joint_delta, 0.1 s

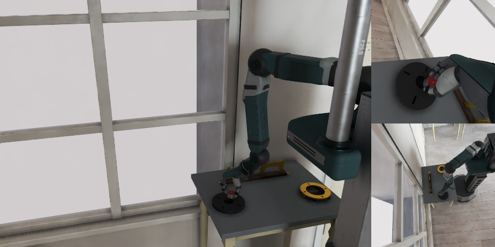R joints -34 80 109 -46 0, 414 253 54, 0 0 -100, 83 56 0, 30, tips 16 25 124, 21 68 124, 4 72 125. Torso joints 874. Camera -710 718 863, 90 -22 -38, -24 -97 -1

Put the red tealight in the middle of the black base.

R483519480499505485t500506499i500498500m501495499
